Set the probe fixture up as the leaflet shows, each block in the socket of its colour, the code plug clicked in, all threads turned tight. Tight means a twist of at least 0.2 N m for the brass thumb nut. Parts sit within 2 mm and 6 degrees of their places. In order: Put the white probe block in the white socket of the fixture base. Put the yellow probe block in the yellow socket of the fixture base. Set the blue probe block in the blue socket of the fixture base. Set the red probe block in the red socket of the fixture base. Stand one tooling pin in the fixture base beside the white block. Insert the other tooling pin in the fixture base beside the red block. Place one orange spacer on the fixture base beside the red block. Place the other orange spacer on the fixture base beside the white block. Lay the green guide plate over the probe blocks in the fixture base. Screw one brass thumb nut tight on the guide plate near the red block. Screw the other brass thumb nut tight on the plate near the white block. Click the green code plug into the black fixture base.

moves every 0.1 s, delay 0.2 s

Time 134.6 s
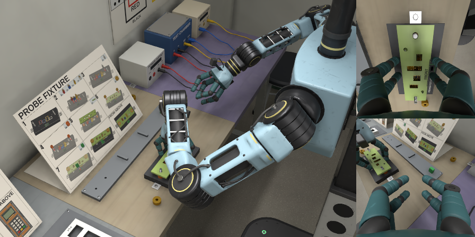C541 R523740551423557472466500594025t519480631i519520631m481521631r481479631e633695600 L501758497499600500587501450064t519540630i519460631m481460631r481539631e512709422

hold
L500490498500499500500
L500481496500497500500
L498474486499491501500
L495473475498484501500
L492479462497476501500
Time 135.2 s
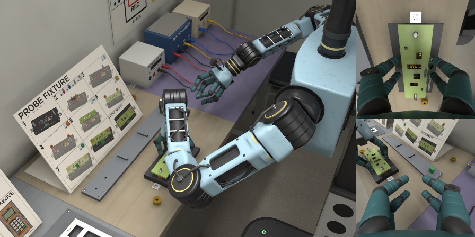C541 R523740551423557472466500594025t519480631i519520631m481521631r481479631e633695600 L500754497499600500588501452065t519540631i519460631m481460631r481540631e511707421

L490486453496471500500
L489493449496467500500
L488498448495465500500
L488500449495464500500
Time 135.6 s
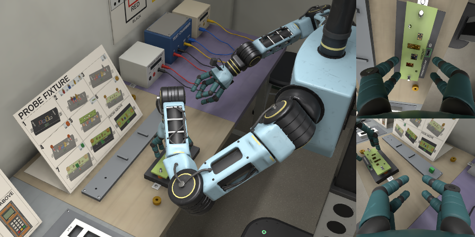C541 R523740551423557472466500594025t519480631i519520631m481521631r481479631e633695600 L498748487498600497596501471065t519540631i519460631m481460631r481540631e512705414

L488502449495464499500
L489505450495465499500
L489509451495467499500
L490516456496472499500
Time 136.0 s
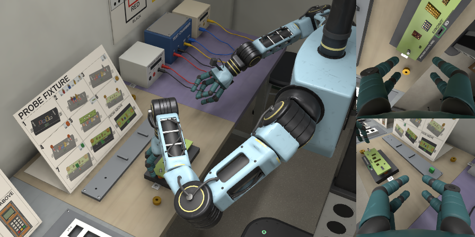C541 R523740551423557472466500594025t519480631i519520631m481521631r481479631e633695600 L494748470501600492599500511065t519540631i519460631m481460631r481540631e515701402

L492522463497476499500e510487480
L494526475498483499500
L497525486498489500500
L499518494
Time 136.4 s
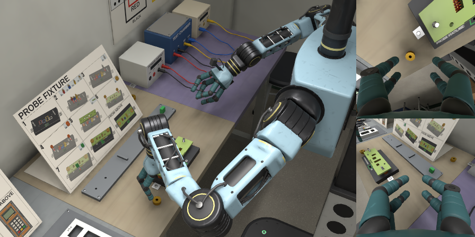C541 R523740551423557472466500594025t519480631i519520631m481521631r481479631e633695600 L490753456506599489590500543065t519540631i519460631m481460631r481540631e519696392

hold
hold
hold
hold
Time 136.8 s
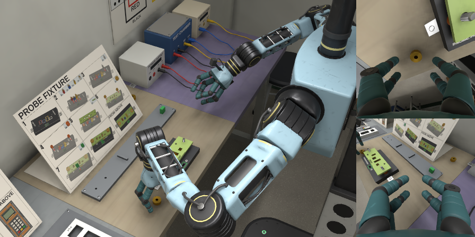C541 R523740551423557472466500594025t519480631i519520631m481521631r481479631e633695600 L489759452507599488586500552065t519540631i519460631m481460631r481540631e520696391

L502501500t500494500i500506500m500506500r500494500
L502502500t500488500i500512500m500512500r500488500
L502504500t500488500i500512500m500512500r500488500
L501504499t500497500i500505500m500505500r500495500
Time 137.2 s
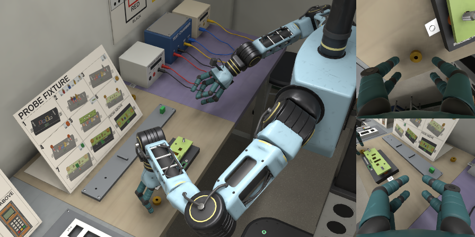C541 R523740551423557472466500594025t519480631i519520631m481521631r481479631e633695600 L489760452507599488586500552060t519538631i519462631m481462631r481538631e520697391

L501505499t500488497i500520496m500520496r500480496
L501505500t500495499i500507499m500507499r500493499
L501507500t500484496i500522494m500521494r500479494
L501508500t500503502i500494502m500494502r500506502
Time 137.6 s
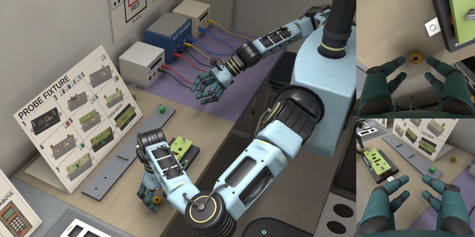C541 R523740551423557472466500594025t519480631i519520631m481521631r481479631e633695600 L489762452507599488586500552029t519524630i519479630m481479630r481521629e521697392

Lt500505502
Lt500507502i500489502
Li500494501m500494501
Lt500501500i500498500
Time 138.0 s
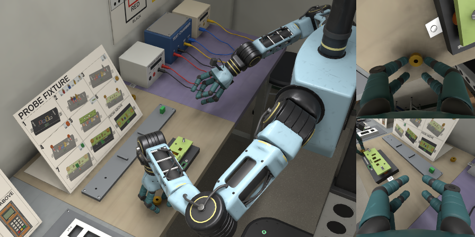C541 R523740551423557472466500594025t519480631i519520631m481521631r481479631e633695600 L489763452507599488586500552033t519525631i519476631m481477631r481523631e521698392

hold
Li500501500
Lt500487500i500512500m500512500r500488500
hold
Lt500496499i500504499m500503499r500497499
